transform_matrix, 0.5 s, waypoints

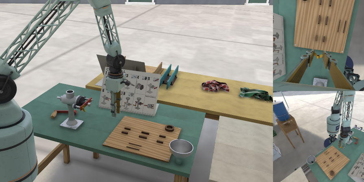R 521 -390 128, 1 -2 -100, -100 0 -1, 39. Base. Camera -891 -975 1010, 86 28 -43, 33 -94 5
matrix: 0.003 -1.000 0.008 0.521 -1.000 -0.004 -0.021 -0.390 0.021 -0.008 -1.000 0.128; gripper: 0.039
base: 0.000 0.000 0.000

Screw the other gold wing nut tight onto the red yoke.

matrix: 0.005 -1.000 0.001 0.525 -1.000 -0.005 -0.001 -0.293 0.001 -0.001 -1.000 0.177; gripper: 0.030
